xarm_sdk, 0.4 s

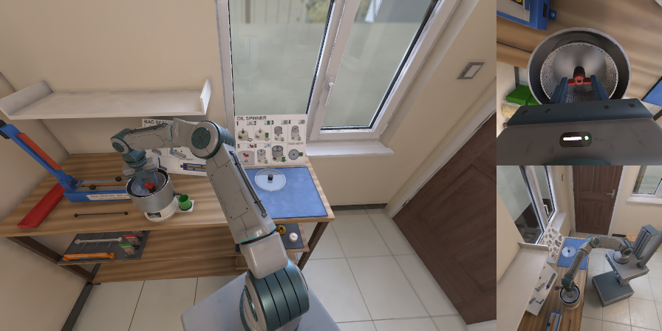R 664 203 995, 0 1 -100, -9 -100 -1, 43. Base. Head -31 43. Camera -5 108 1587, 63 -38 -68, -51 -86 0
arm.set_servo_cartesian([664.4, 202.8, 995.1, -179.6, -0.2, -5.1])
arm.set_gripper_position(332)
base.move(0.0, 0.0, 0.0)
head.move(-30.8, 42.6)

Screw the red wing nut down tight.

arm.set_servo_cartesian([664.6, 202.1, 994.9, -179.7, 0.4, -57.9])
arm.set_gripper_position(294)
